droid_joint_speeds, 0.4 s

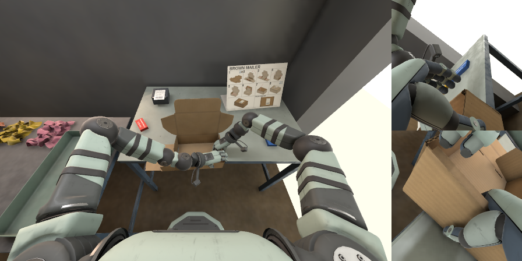R joints 78 34 84 75 60 -20 -139, 482 -141 798, -8 -13 -99, -6 99 -12, 4, tips 13 37 104, 18 53 105, 3 54 104, -10 54 102. L joints 92 17 46 113 -20 22 -96, 392 -114 871, 16 -44 -89, -28 84 -46, 61, tips 13 -2 105, 18 -76 106, 3 -76 105, -11 -77 102. Torso joints 738. Base. Head 0 52. Camera 129 -1 1465, 61 0 -79, 0 -100 0

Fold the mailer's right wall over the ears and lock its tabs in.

[0.00, 0.00, 0.00, 0.00, 0.00, 0.00, 0.00, 1.00, 0.000, 0.000, 0.000, 0.000, 0.000, 0.000, 0.000, 0.000, 0.000, 0.000, 0.000, 0.000, 0.00, -0.04, 0.02, -0.12, 0.03, -0.08, 0.07, 0.24, 0.000, 0.000, 0.000, 0.000, 0.000, 0.000, 0.000, 0.000, 0.000, 0.000, 0.000, 0.000, 0.000, 0.000, 0.000, 0.000, 0.00, 0.00]
